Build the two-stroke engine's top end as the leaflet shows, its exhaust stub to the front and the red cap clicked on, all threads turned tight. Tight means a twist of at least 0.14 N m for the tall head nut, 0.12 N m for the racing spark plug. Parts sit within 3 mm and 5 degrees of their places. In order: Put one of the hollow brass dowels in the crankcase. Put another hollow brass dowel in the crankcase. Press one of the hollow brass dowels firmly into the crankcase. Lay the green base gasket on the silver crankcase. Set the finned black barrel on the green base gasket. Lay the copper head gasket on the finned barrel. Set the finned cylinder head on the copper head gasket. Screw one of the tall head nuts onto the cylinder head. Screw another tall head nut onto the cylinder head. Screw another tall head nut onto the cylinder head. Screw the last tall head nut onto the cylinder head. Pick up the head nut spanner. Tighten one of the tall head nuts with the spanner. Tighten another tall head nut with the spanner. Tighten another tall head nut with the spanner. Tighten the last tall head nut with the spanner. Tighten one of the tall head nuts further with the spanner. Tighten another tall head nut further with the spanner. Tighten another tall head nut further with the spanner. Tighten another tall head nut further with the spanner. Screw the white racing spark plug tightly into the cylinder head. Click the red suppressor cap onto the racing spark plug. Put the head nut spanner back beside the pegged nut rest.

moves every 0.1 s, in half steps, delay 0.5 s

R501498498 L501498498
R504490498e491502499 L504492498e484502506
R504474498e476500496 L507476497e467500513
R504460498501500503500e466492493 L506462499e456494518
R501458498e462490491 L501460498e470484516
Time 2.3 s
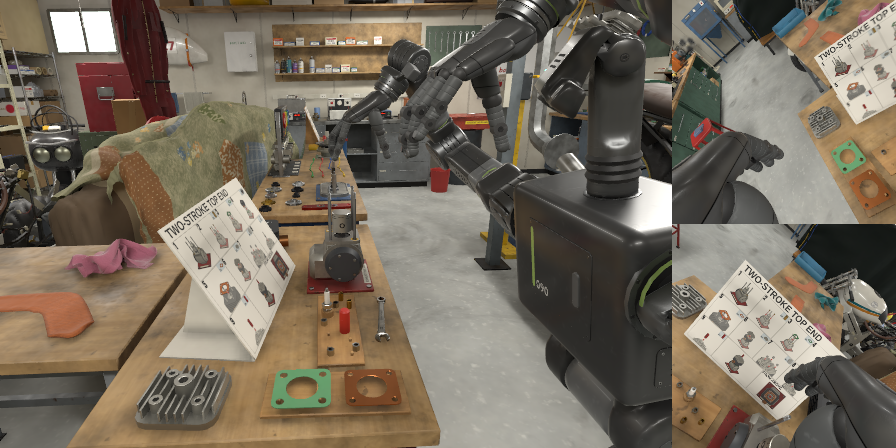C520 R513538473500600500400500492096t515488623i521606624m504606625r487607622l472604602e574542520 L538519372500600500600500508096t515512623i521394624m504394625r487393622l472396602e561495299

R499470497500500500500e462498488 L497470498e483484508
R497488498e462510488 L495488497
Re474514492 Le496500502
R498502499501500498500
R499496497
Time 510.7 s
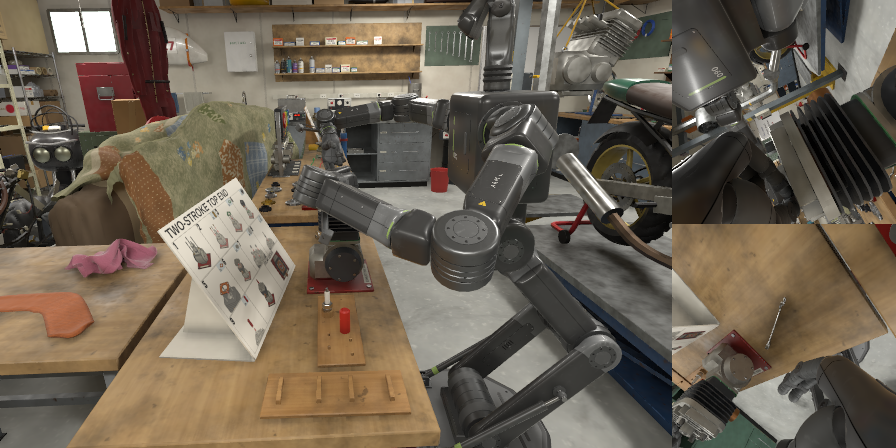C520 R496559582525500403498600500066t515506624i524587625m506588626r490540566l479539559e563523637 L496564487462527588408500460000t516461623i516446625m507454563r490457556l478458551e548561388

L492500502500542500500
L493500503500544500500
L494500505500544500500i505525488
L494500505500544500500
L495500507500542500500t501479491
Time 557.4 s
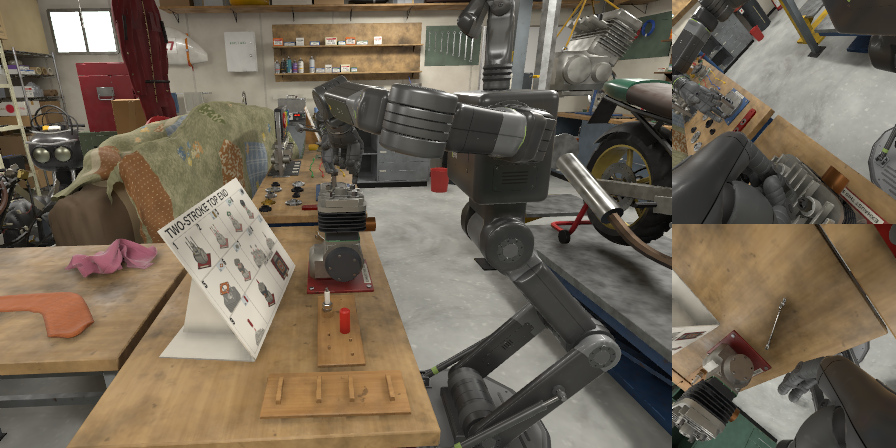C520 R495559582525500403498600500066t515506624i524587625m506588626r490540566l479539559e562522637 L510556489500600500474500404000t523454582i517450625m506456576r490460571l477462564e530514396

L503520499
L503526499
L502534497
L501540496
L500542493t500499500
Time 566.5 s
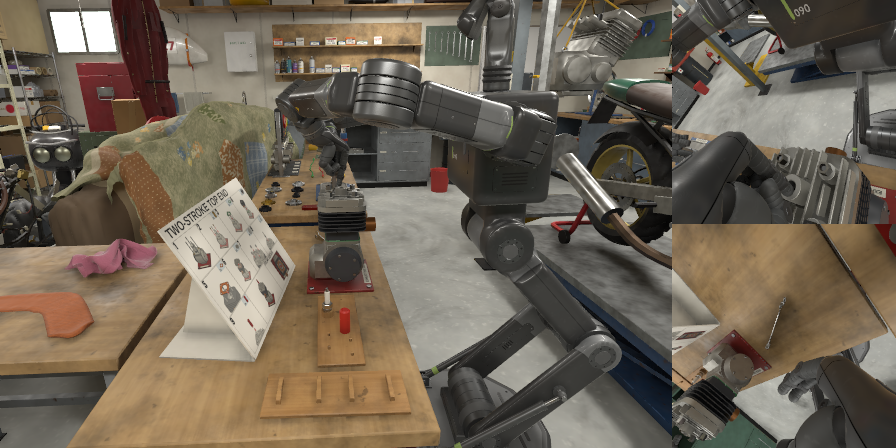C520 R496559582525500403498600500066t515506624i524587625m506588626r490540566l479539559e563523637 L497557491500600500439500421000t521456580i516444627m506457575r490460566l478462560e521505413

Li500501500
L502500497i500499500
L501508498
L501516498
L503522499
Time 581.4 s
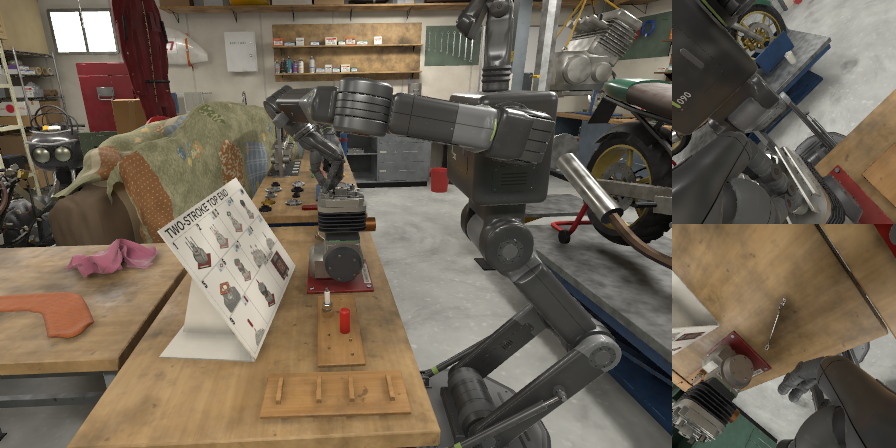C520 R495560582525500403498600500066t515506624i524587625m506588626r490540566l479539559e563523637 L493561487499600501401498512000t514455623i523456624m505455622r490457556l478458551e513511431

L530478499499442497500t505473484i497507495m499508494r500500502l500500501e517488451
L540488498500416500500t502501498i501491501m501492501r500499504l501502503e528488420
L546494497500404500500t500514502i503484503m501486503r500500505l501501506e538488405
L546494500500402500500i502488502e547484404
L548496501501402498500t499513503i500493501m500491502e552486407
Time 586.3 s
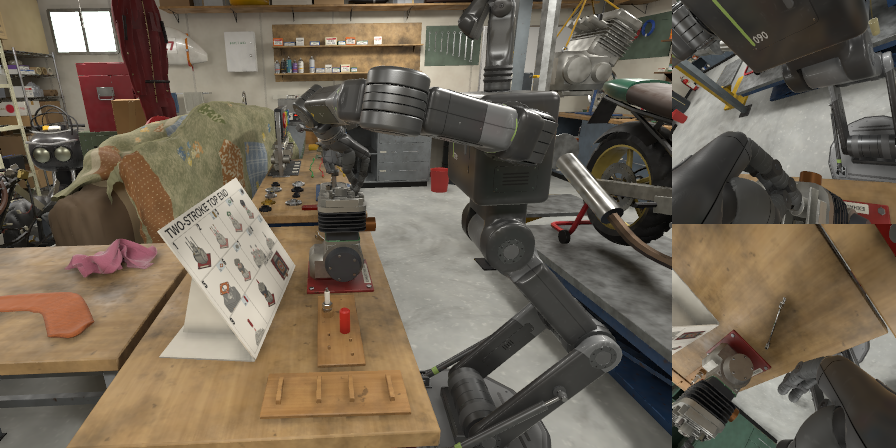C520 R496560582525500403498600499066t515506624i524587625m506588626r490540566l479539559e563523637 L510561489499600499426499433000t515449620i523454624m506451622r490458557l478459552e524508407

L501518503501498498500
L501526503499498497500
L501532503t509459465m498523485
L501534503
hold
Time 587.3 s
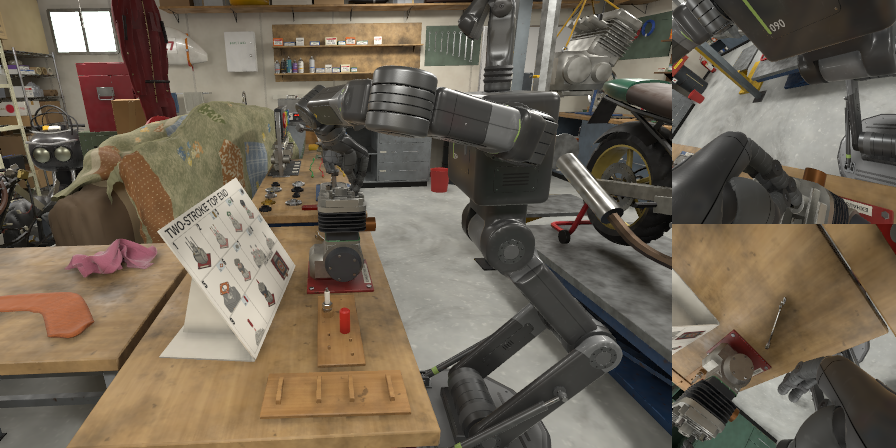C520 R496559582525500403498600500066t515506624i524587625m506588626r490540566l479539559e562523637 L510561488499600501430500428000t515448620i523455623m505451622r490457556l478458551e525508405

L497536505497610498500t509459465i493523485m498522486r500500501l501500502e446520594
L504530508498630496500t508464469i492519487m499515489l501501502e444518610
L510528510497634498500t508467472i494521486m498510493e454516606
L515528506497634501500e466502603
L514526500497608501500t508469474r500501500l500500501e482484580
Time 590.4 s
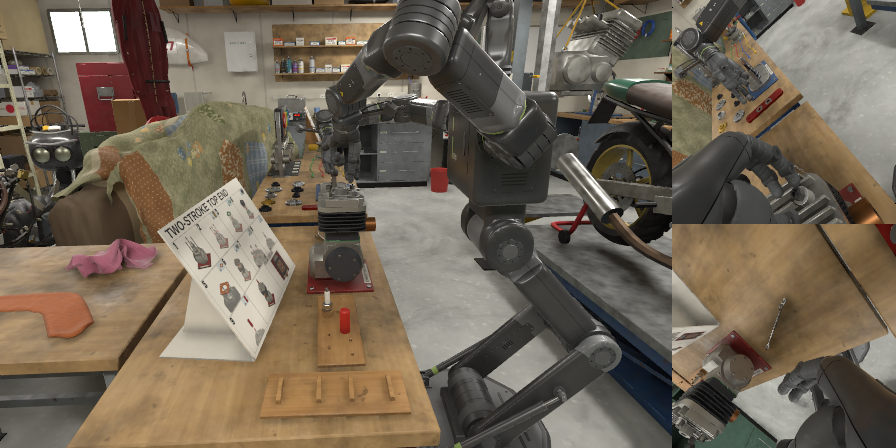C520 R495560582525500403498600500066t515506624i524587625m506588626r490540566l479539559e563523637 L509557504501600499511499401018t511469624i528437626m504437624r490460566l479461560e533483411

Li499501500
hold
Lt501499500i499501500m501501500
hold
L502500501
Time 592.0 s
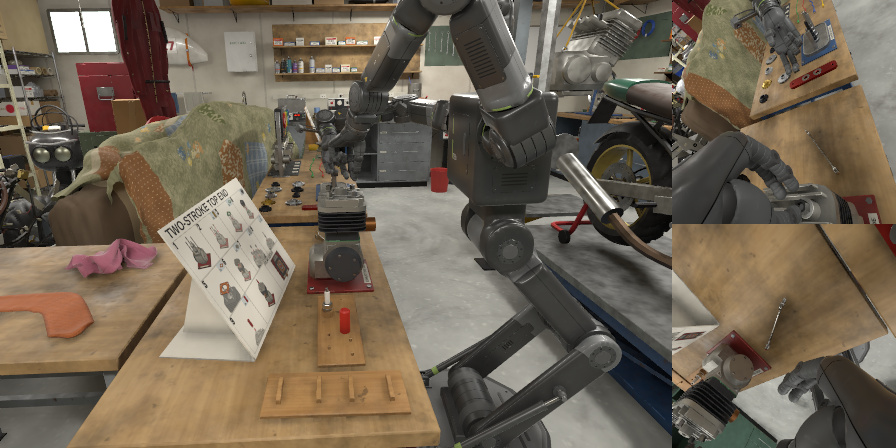C520 R495560582525500403498600500066t515506624i524587625m506588626r490540566l479539559e562523637 L509557506500600500547500412009t515465624i524442626m507441625r490460566l479461560e547460430

L501506498t500499499i499502499
Lt501493497i499504498m499504498r500499498l500500499
Lt501492498r500500497l501500497
Lt500496499i499502500m499502499r500500497
Lm500502499r500500497l501500497
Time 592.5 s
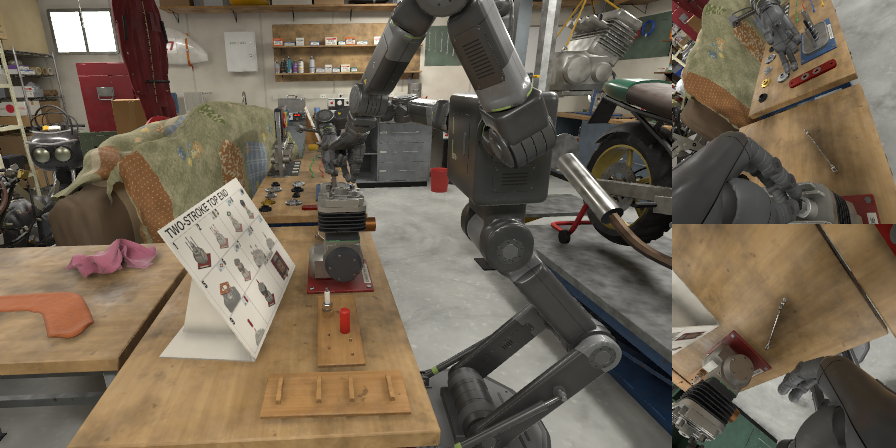C520 R495560582525500403498600500066t515506624i524587625m506588626r490540566l479539559e562523637 L509558506500600500547500412000t515460624i524449626m507449625r490460566l479461560e546461430

Li499502499l500499498
Lr500499498
L499498497l500499499
Lr500499499
L499498494
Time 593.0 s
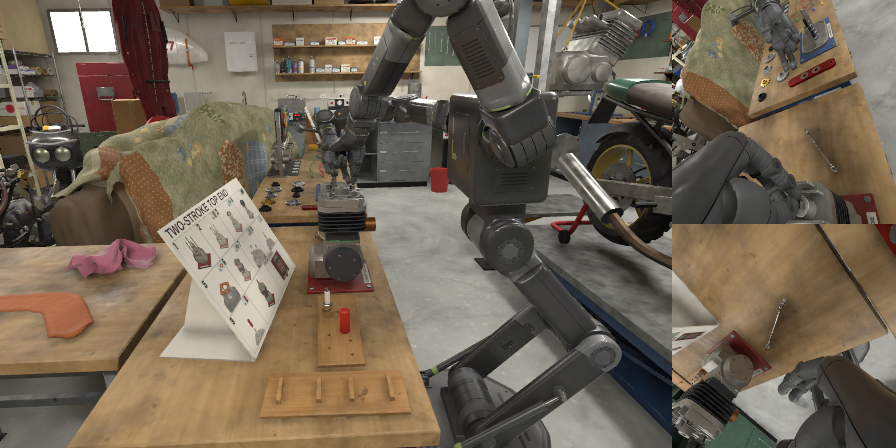C520 R495560582525500403498600500066t515506624i524587625m506588626r490540566l479539559e562523637 L509559506500600500547500412000t515459624i524450626m506450625r490460563l479461557e546461431

L501498496
hold
hold
L502502497
L503508495
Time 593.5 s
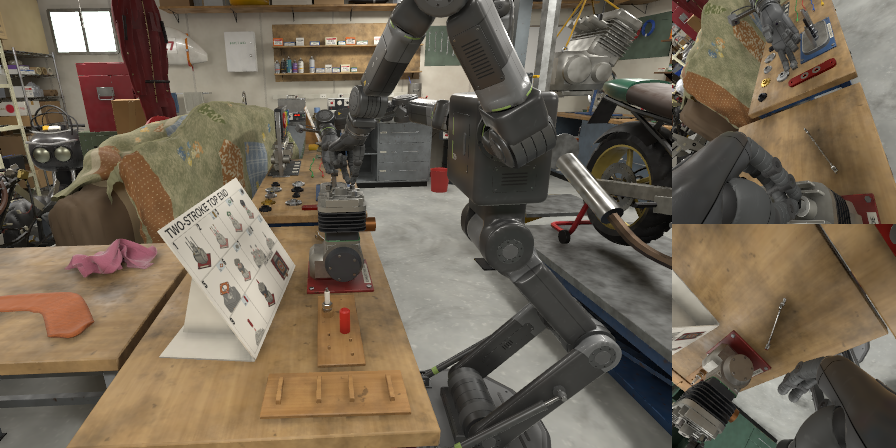C520 R495560582525500403498600500066t515506624i524587625m506588626r490540566l479539559e562523637 L509559506500600500547500412000t515459624i524450625m506450625r490459561l479460555e546461431

L503516495
L503520495
L503530495
L505536493
L504538491t502489497i500503500m500503499
Lt503482494i499505499m499505498r500499498l500500499
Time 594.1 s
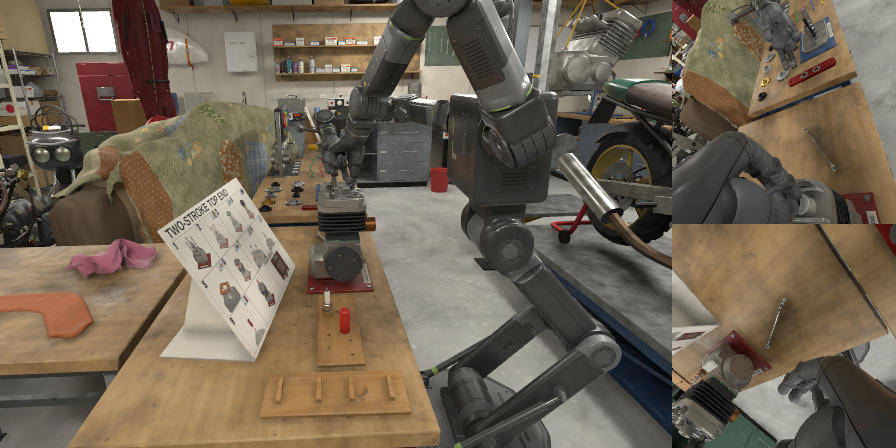C520 R495560582525500403498600500066t515506624i524587625m506588626r490540566l479539559e562523637 L509560506500600501547500412000t515459624i523450625m506450625r490459561l479460555e546461431

Lt503481493i499505498m499506497r500499497l500499498
hold
Lr500499497l500499498
L506540492495518497500
L507540493495548497500e420598416
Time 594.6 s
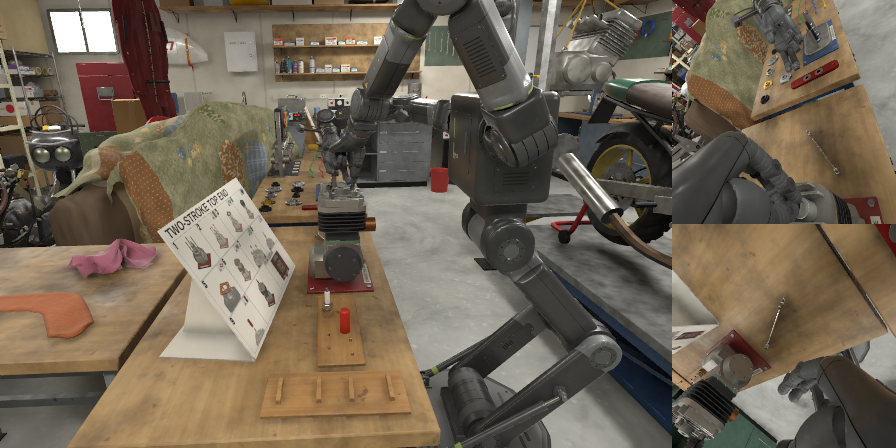C520 R496560582525500403497600500066t515506624i524587625m506588626r490540566l479539559e562523637 L509560507498600502547503412000t514461624i523455624m506452624r490459561l479460555e546460433

L504542491495572497500e396656383
L500540490495588497500e399678404
L497540491497600498500l500500499e411672449
L495538494498610496500e422646493
L493538495498622496500e429620533
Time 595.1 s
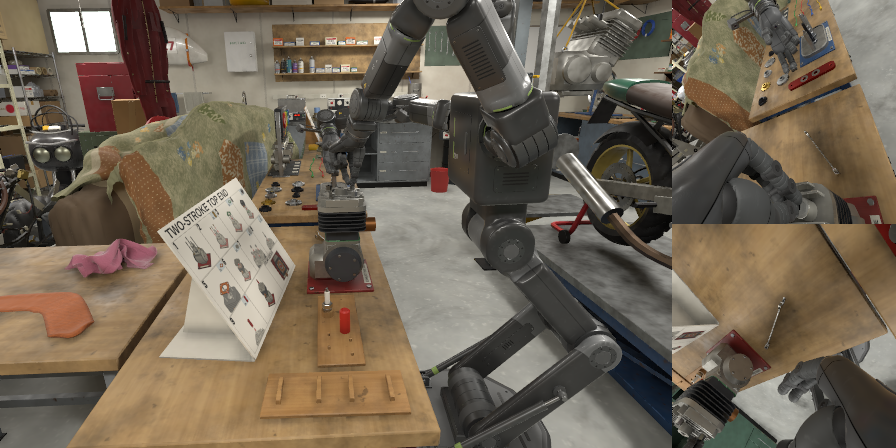C520 R496560582525500403497600500066t515506624i524587625m506588626r490540566l479539559e562523637 L509560507498600502542502409000t514461625i523455623m506453624r490457557l478458552e545462431

L494538498499626497500e435590567
L496536502499594497500
Lt500489496
L501534506499514497500
hold
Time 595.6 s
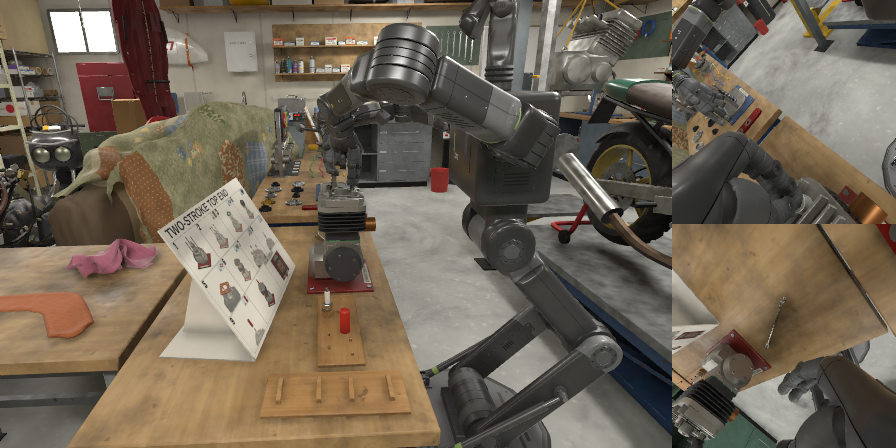C520 R496560582525500403497600500066t515506624i524587625m506588626r490540566l479539559e562523637 L509561505499600500468500405000t516456623i524454624m506454622r490457556l478458551e526495412

hold
hold
L501514506t501484493i495511495m500505497
L501492503500500500500t502477488i494515493m499508495r500500501l501500501
L498470496500494500500t501487493i497507496m500500498r500501502
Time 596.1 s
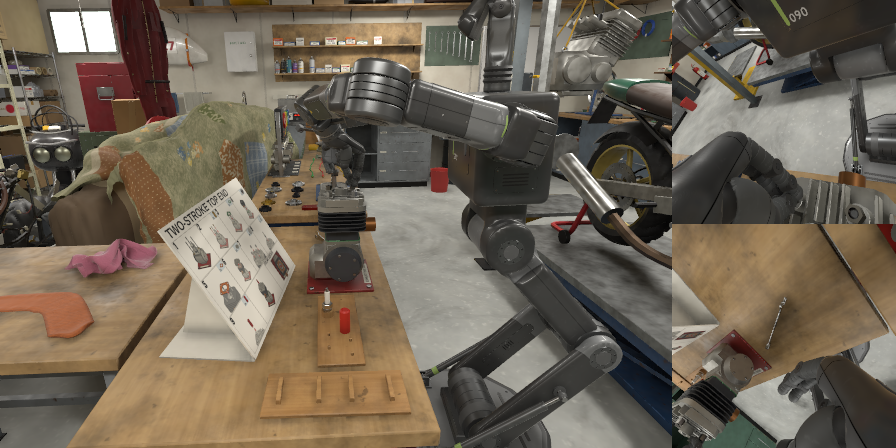C520 R496560581525500403498600500066t515506624i524587625m506588626r490540566l479539559e562523637 L509561505500600500426500433000t517453622i525450625m505455622r490457556l478458551e517505421

L496452481502486501500t499508500i500492500m500487502r500501503l501502505
L490456444500464500500t498523502i500482500m501477503r500502507l500501505e537476436
L484474407500444500500t498525504i500483500m502476504r500501504l500501504e560480398
L478488380501426498500i499487500m500484502e583484375
L474496371502418501500r500500502l500500502
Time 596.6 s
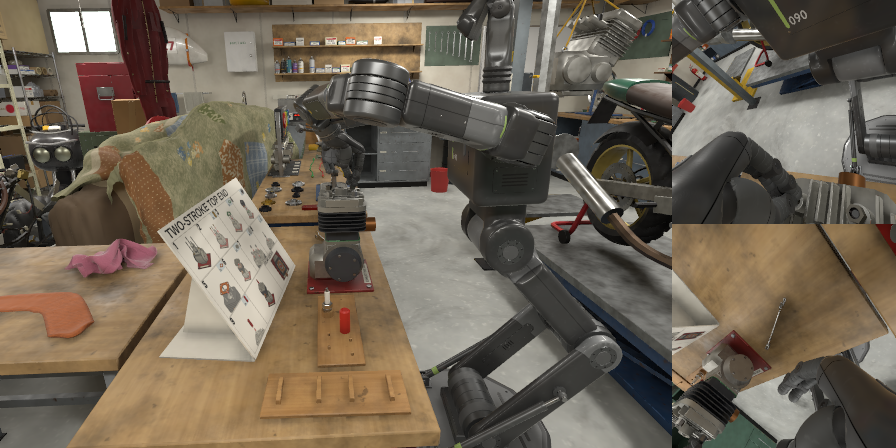C520 R495560582525500403498600500066t515506624i524587625m506588626r490540566l479539559e563523637 L509560505500600500426500433000t517453622i524449626m506456622r490457557l478458551e517505422

L473512373500412500500
L473534377500408500500e603520399
L473560387500408500500r500500502l500500501e599524415
L473578394500406500500e588534432
L475590405500408500500l501501501e576550443
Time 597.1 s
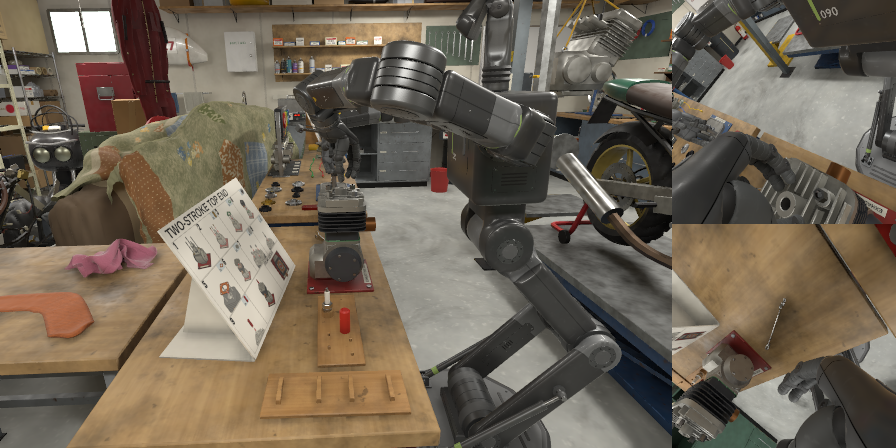C520 R495560582525500403498600500066t515506624i524587625m506588626r490540566l479539559e563523637 L505553488500600500457500410032t515476625i524430625m507430625r490459562l478460557e528501404

L476598411500410500500e563562454
L478604422498416499500e545566466
L481608436497424501500e527556478
L488608458497438501500
L495606479499452502500
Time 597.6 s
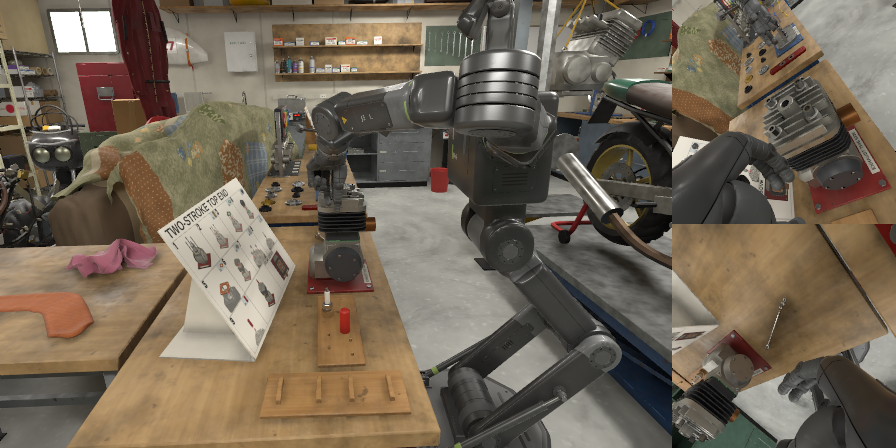C520 R496560582525500403498600500066t515506624i524587625m506588626r490540566l479539559e563523637 L498565460500600501531500405034t515478625i523429625m507429625r490459566l478460559e552505380

L499590494499466502500
L500570500499478502500
L498538499499488502500
hold
hold
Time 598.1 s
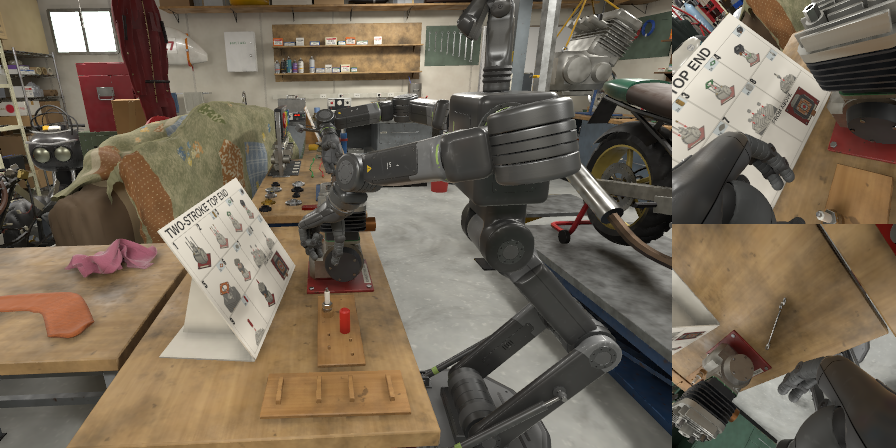C520 R496560582525500403498600500066t515506624i524587625m506588626r490540566l479539559e563523637 L493590445500600500581500441034t515478625i523429625m507429625r490459566l479461559e561519373

hold
L504520498500486500500
L506540499500474500500
L506558499501476498500
L503558499
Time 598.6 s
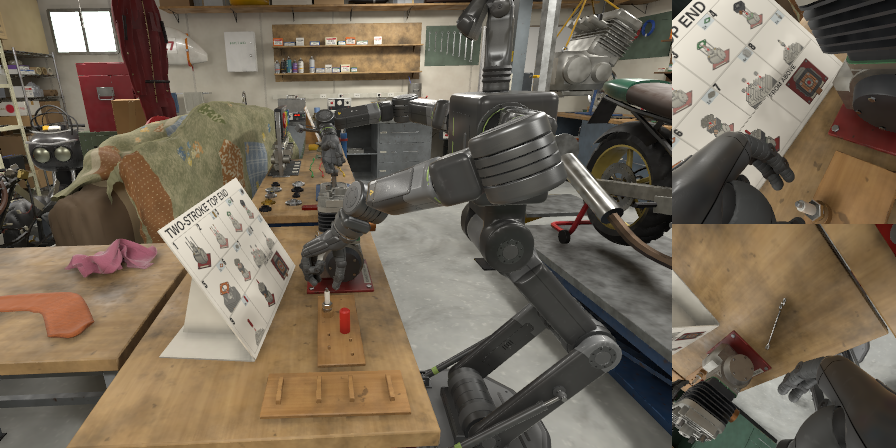C520 R495560582525500403498600500066t515506624i524587625m506588626r490540566l479539559e563523637 L493602445500600500588500452034t515478625i523429625m507429625r490459566l479461559e558524374

L501550498500498500500
L503538499
L501520498
hold
hold
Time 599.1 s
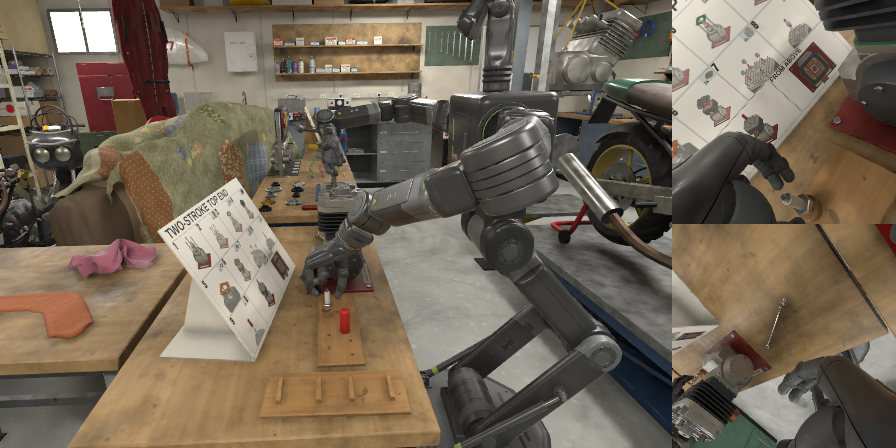C520 R496560582525500403498600500066t515506624i524587625m506588626r490540566l479539559e563523637 L494610445500600500593500464034t515478625i523429625m507429625r490459566l479461559e556528375

hold
Lt500493500i500505500m500505500
hold
Lt500493500i500505500m500505500
Lt500494500i500505500m500505500
Lt500494500i500505500m500505500
Lt500494500i500506500m500505500
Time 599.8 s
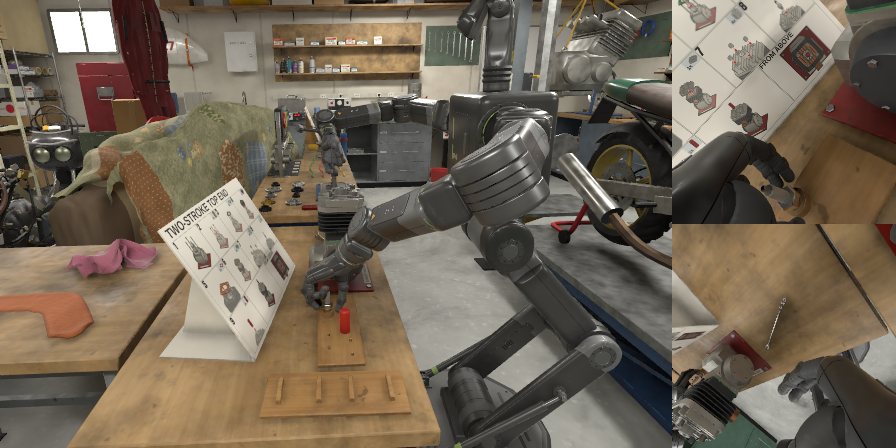C520 R496560582525500403498600500066t515506624i524587625m506588626r490540566l479539559e563523637 L494616445500600500593500464034t515478625i523429625m507429625r490459566l479461559e554531376

Lt501496498i500502499m500501499
Lt502489496i499505498m499503498r500500498l500500499
Lt502483494i499507497m499506497r500500497l500500497
Lt502483494i498509497m500507497
Li498510497r500500497l501499497
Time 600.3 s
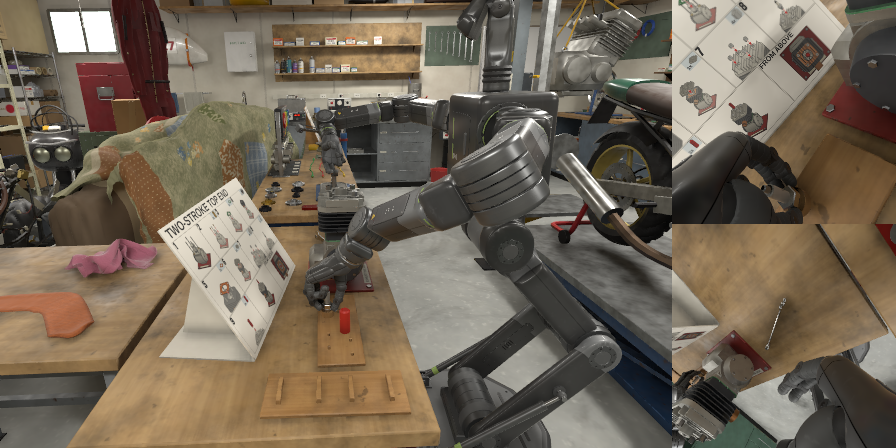C520 R495560582525500403498600500066t515506624i524587625m506588626r490540566l479539559e562523637 L494616445500600500593500464018t515469625i524436626m507436625r490459566l479461559e554531376

Lm500506498r500500497
Ll501499498
Lr499500497l500500498
hold
Li499511497r500499497l500500498
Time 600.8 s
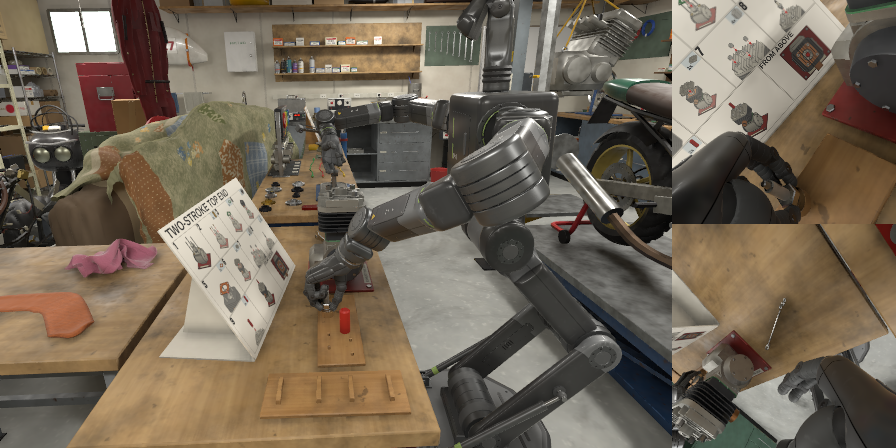C520 R495560582525500403498600500066t515506624i524587625m506588626r490540566l479539559e562523637 L494616445500600500593500464014t514466624i524436625m506438624r490459563l479461557e554531376

L500490500e497488501
L500480500
L500472500t503485495r499499498l500499499
L503466499
L501446498
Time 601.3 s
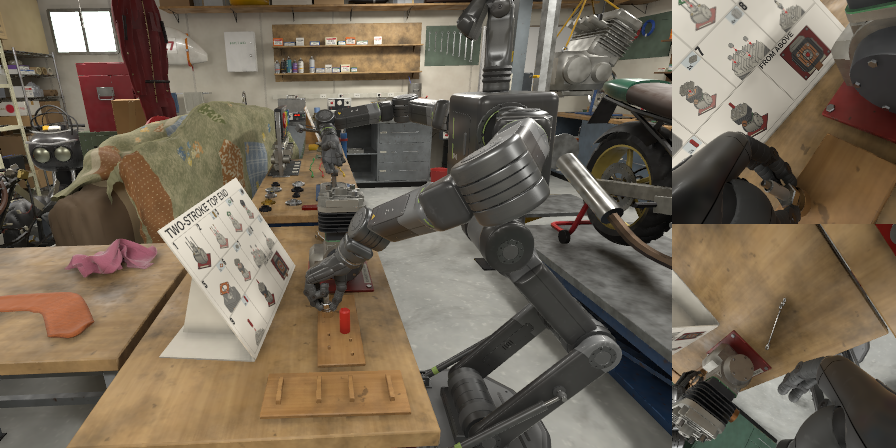C520 R495560582525500403498600500066t515506624i524587625m506588626r490540566l479539559e562523637 L494616445500600500593500464013t514465624i524436625m506438625r490460559l479460554e554531376

L500424500
L501400503500496500500
L502386511500486500500
Re500502500 L505378528500462500500e486456510
L507380546500438500500e444446532
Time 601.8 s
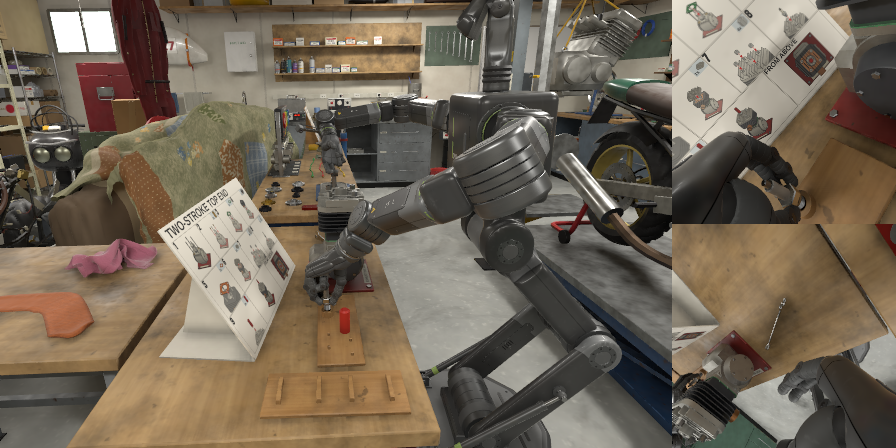C520 R495560582525500403498600500066t515506624i524587625m506588626r490540566l479539559e562523637 L494612445500600500593500464013t514465624i525436626m506439625r490458556l478459552e554529376

L510386563498416499500e399428566
L511392573498402499500e371418603
L511392580498394499500e367404634
L511392583500392500500i497511496r500499500e385398654
L513394584498392499500e422370674
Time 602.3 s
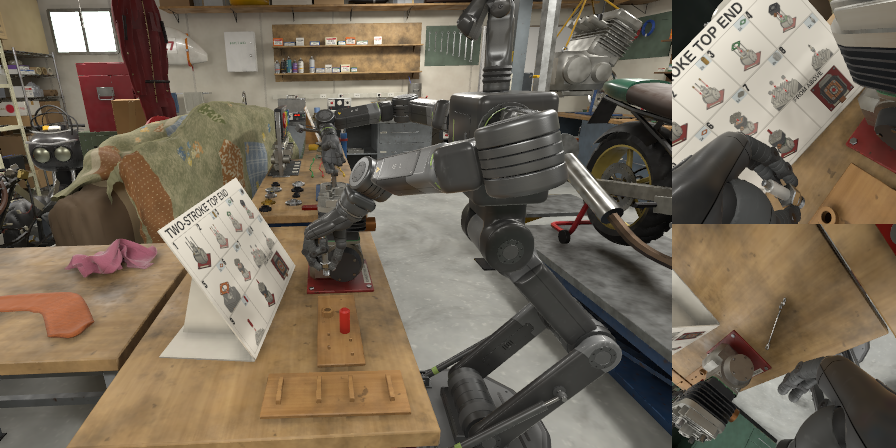C520 R496560582525500403498600500066t515506624i524587625m506588626r490540566l479539559e562523637 L494589447500600500596500473013t515466624i525437626m506439625r490458556l478459551e558521374

L516402586498394499500e465350685
L518426590497400501500e495358688
L518454595499412502500e509396678
L516486593499426502500e499450654
L514506589500438500500e488490630
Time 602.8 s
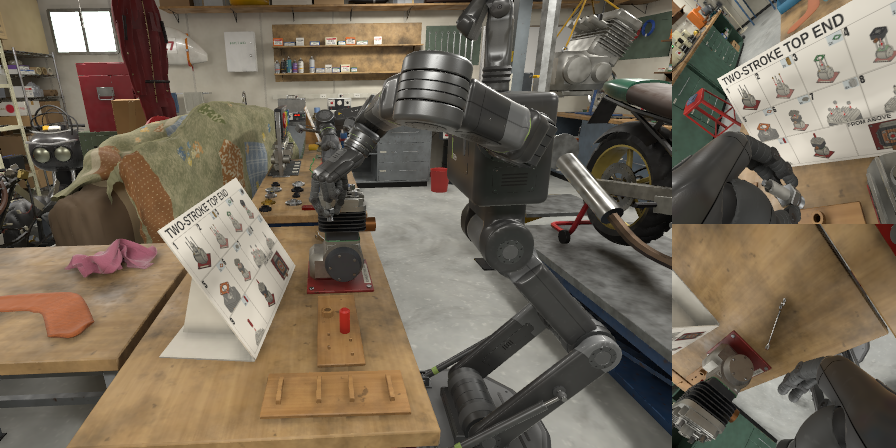C520 R495560582525500403498600500066t515506624i524587625m506588626r490540566l479539559e563524637 L496564463501600501588499548013t515466624i524437626m506439625r490458556l478459551e532502398

L514518575501452498500e491504605
L509516557501466498500e503498584
L507508532502482501500
L507500512502492501500
hold
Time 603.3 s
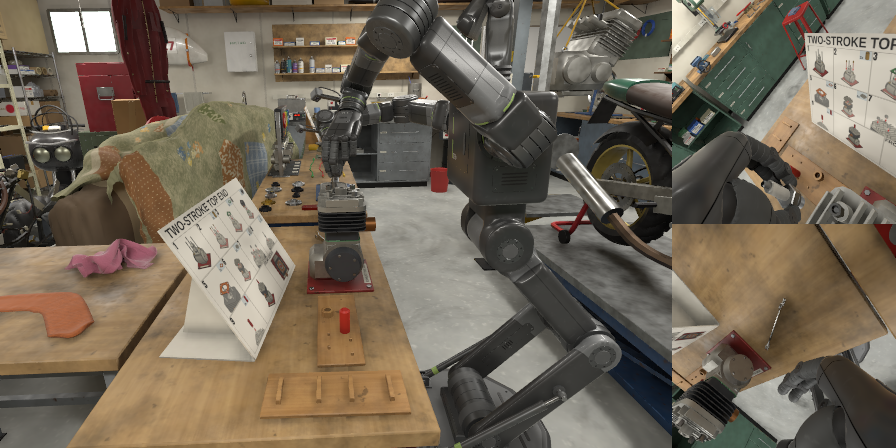C520 R496560582525500403498600499066t515506624i524587625m506588626r490540566l479539559e563523637 L500549485500600500530501595013t515466624i524436625m506439625r490457556l478459551e529475439

L501498496
L499498497
L500504500
L503514499
L503520499
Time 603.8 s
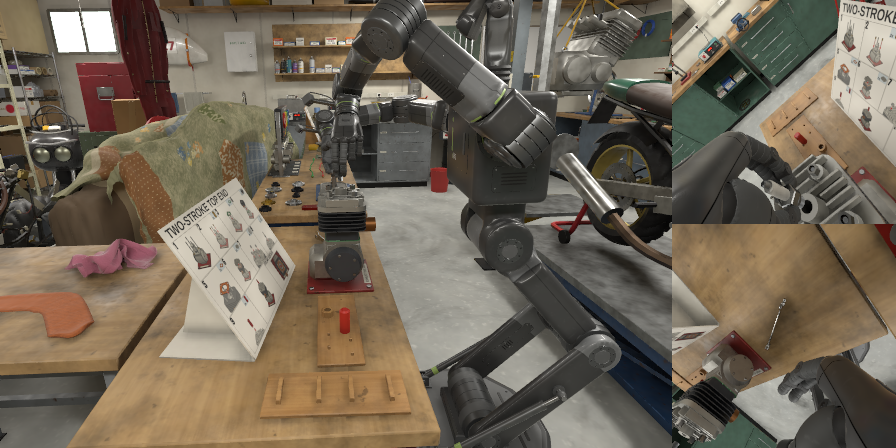C520 R495560582525500403498600500066t515506624i524587625m506588626r490540566l479539559e563523637 L502552498500600500504500600013t515466624i524436625m506439625r490457556l478459551e528475456

L504518498
L502514497
L502512497e492512502
L501508498e490514500
hold
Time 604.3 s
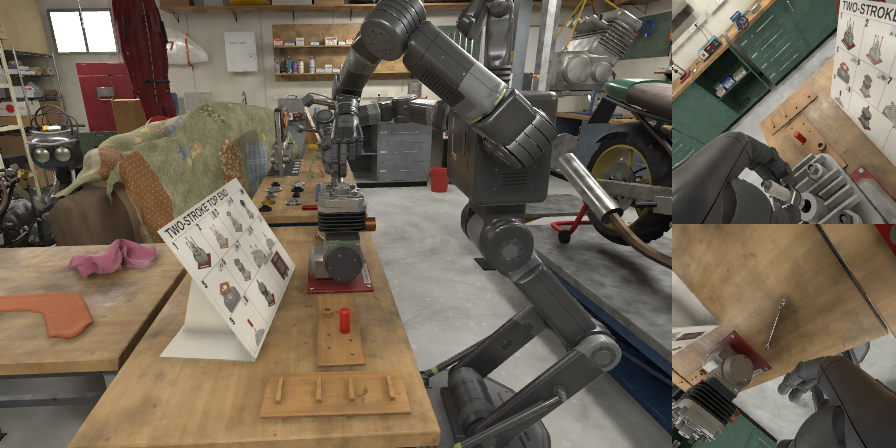C520 R495560582525500403498600500066t515506624i524587625m506588626r490540566l479539559e563523637 L502553498500600500504500600013t515466624i524436625m506439625r490457556l478459551e528476456

hold
hold
hold
L502500497
L502502497
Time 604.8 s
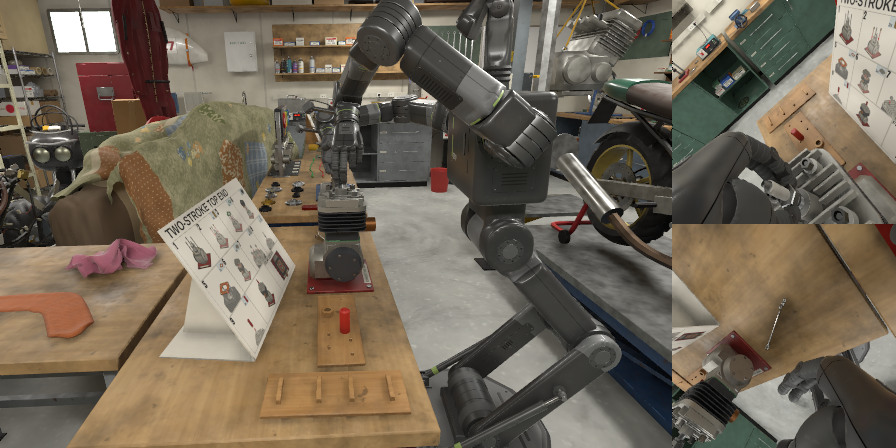C520 R495560582525500403498600500066t515506624i524587625m506588626r490540566l479539559e562523637 L502557498500600500504500600013t515466624i524436625m506439625r490457556l478459551e526478456

hold
hold
hold
Lt502492498i499506498m500502499
Lt499500500i500501500m500501500
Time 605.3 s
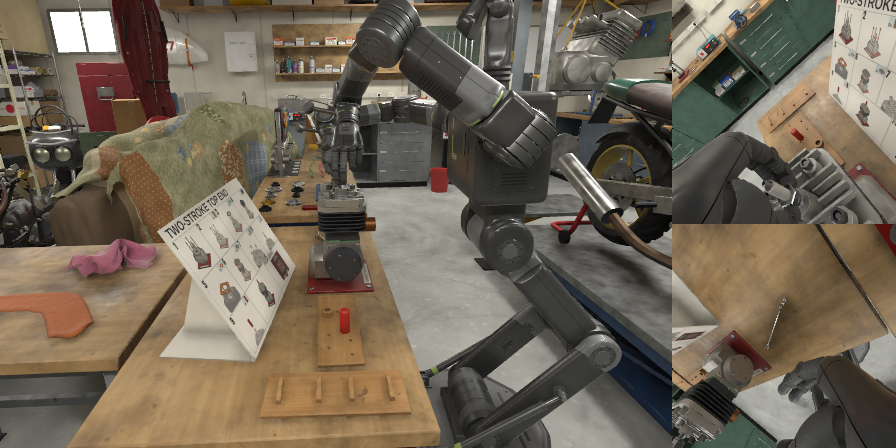C520 R495560582525500403498600500066t515506624i524587625m506588626r490540566l479539559e563523637 L502557498500600500504500600013t515466624i524436625m506439625r490457556l478459551e526478456

Lt500501500i500499500m500499500
Lt500501500i500498500m500498500
L501500498t501501500i500497500m500498500
Lt501502500i500497500m500497500
Lt501506500i500497500m500494500r500501502l500501502
Li500499500r500502506l501503503
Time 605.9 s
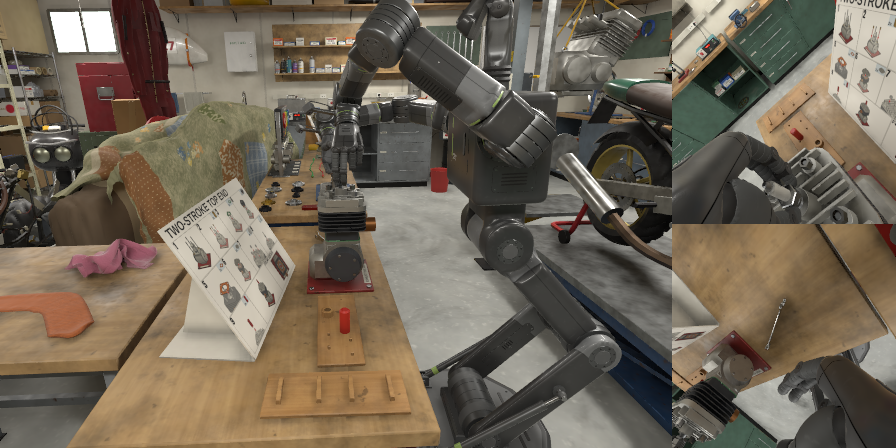C520 R495560582525500403498600500066t515506624i524587625m506588626r490540566l479539559e563523637 L502558498500600500504500600016t514468624i524436625m506438625r490457556l478459551e525479456

Lm500498500l501502505
hold
Lr500500502
Lr500500502l500500502
Lr500500502
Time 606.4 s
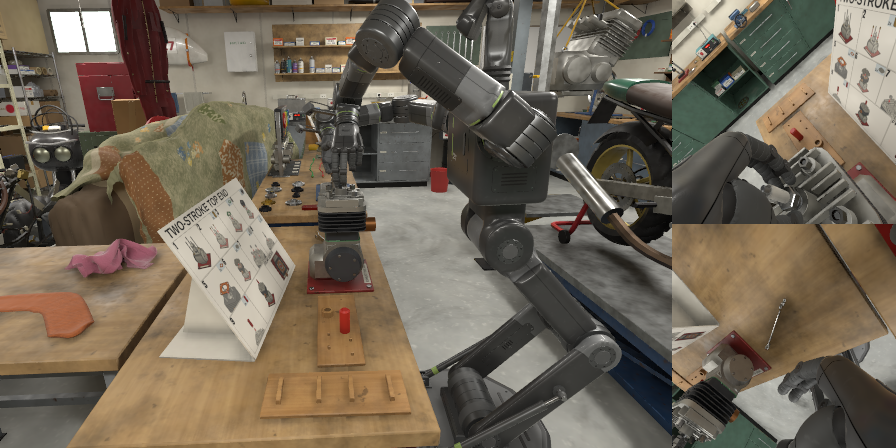C520 R495560582525500403498600500066t515506624i524587625m506588626r490540566l479539559e563523637 L502558498500600500504500600025t515472624i524432625m506433625r490458558l478459553e525479456

Lr500500502l500500502
L502498497t500495500i500505500m500504501r500500502
L500498493
Lt500495500i500506500m500505500
Lt500496500i500506500m500506500
Lt501500500i500506500m500506500
Lt500498499i500502499m500501499
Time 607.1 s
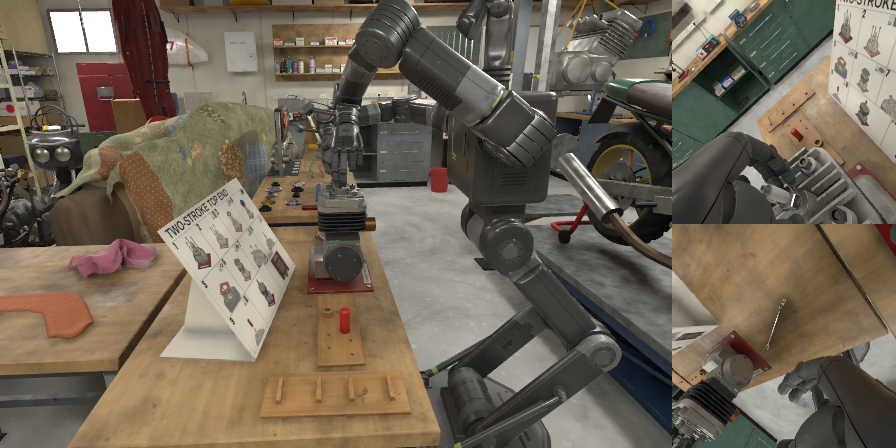C520 R495560582525500403498600500066t515506624i524587625m506588626r490540566l479539559e563523637 L502558498500600500504500600028t515474624i524432625m506432625r490459565l478461559e525479456

L501498498500524500500t501490497i499504498m500503498r500500499
L501498498500568500500t502481494i498507497m500506496r500500497l501499498
L501498498500606500500t502478493i498510497m500508496
L502496497502622501500r500500497l501499497e515480435
L501496496502626501500r500500497
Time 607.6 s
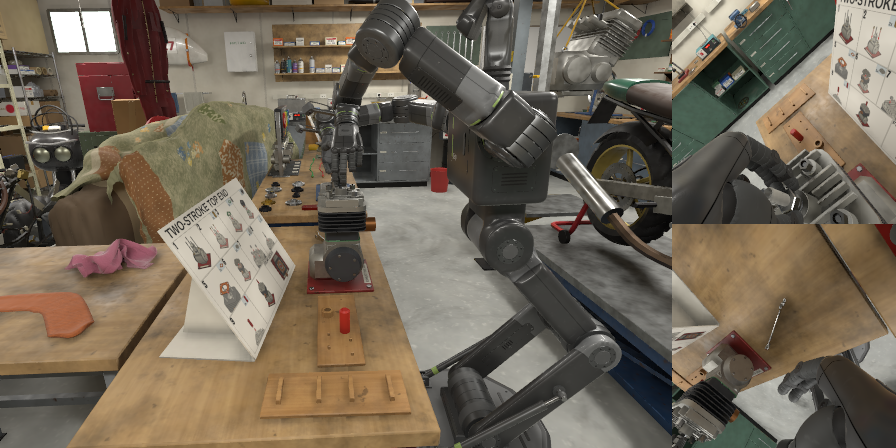C520 R495560582525500403498600500066t515506624i524587625m506588626r490540566l479539559e563523637 L502558497500600500504500600017t515471625i524440626m506439626r490459566l478461559e525479455

L501496496502628501500l500500498
L501496496500626500500i498510496r500500497l500500498e514512388
L501498496500626500500
L501498496500624500500r500499497l500499498e520538375
L501496496502624501500
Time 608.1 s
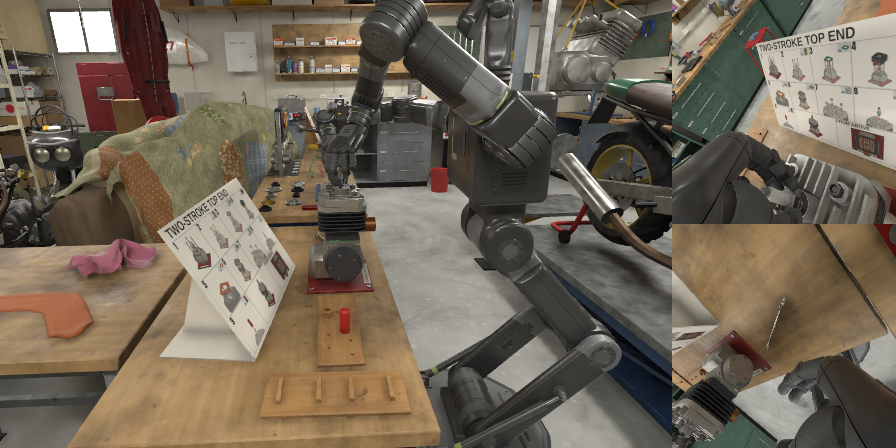C520 R496560582525500403498600500066t515506624i524587625m506588626r490540566l479539559e563523637 L502558497501600500565499576015t515469624i524440626m506439625r490459562l479460556e527476448

L501496496502616501500r500499498l500499498e527544397
L499496497503600499500
L499496497503588499500e516532448
L499496497503584499500t501481494i498512496r500499499l500499499
L498496499503582499500e489568463
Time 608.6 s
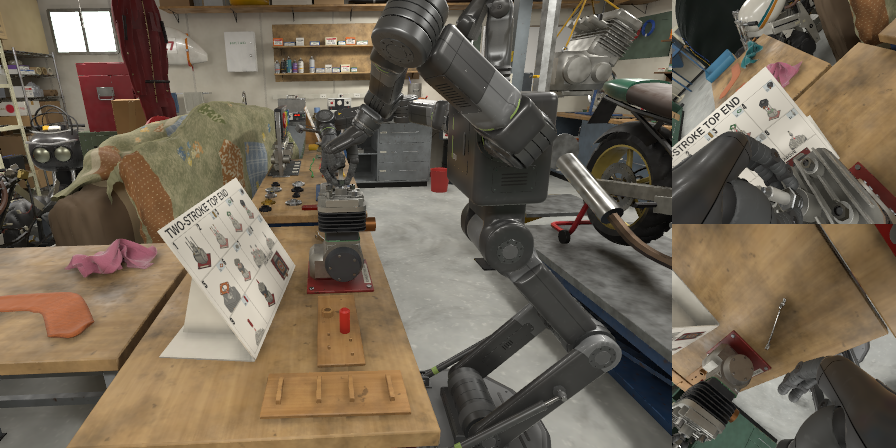C520 R495560582525500403498600500066t515506624i524587625m506588626r490540566l479539559e563524637 L502558497501600499598499482014t515469624i524439625m506440624r490459558l478459553e530480421

L498496499501580498500e470604470
L501496498501584498500e460622485
Re500498500 L501496498500596500500e452630506
L501498498501606498500
L501498498501614498500
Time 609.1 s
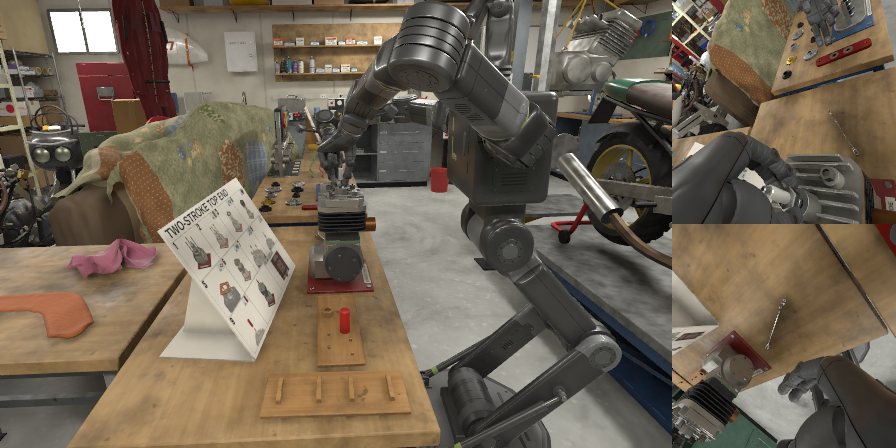C520 R495560582525500403498600500066t515506624i524587625m506588626r490540566l479539559e563523637 L502558497500600500556500417014t516468624i525439625m506439624r490458556l478458551e534490403

L501496498501622498500
L501496498500628500500
L502496497500628500500e450508604
L502496497500628500500e459492605
L502496497500628500500e467480608
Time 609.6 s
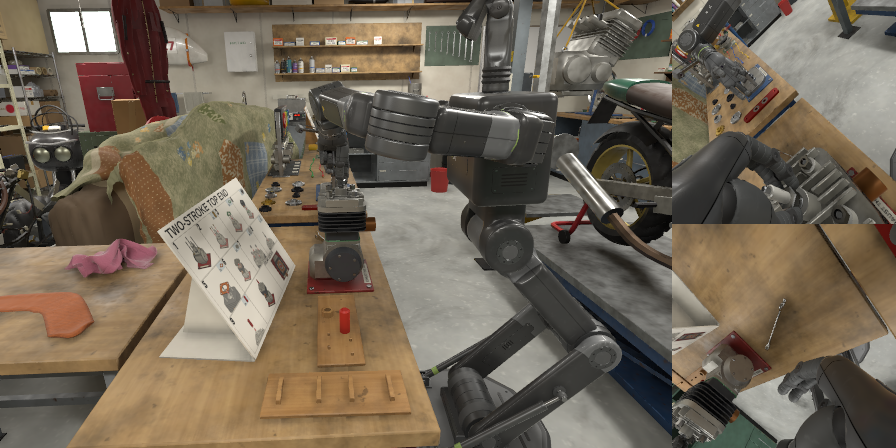C520 R495560582525500403498600500066t515506624i524587625m506588626r490540566l479539559e563523637 L502558497500600500484500401014t516468624i525439626m506439624r490457556l478458551e525516401

L504496498500626500500e478456603
L504496498499626502500e491420598
L502496497499626502500e506398591
L502496497500618500500e515404578
L502496497500580500500
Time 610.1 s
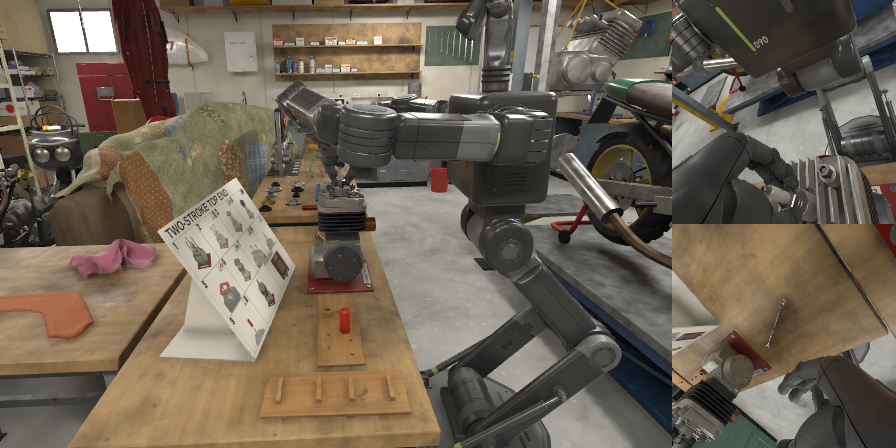C520 R495560582525500403498600500066t515506624i524587625m506588626r490540566l479539559e563523637 L502558497500600500407500462014t515468624i525439626m506439625r490457556l478458551e514522422

L501494496500538500500
L501496496
hold
hold
Lt502490497i498506498m500504499
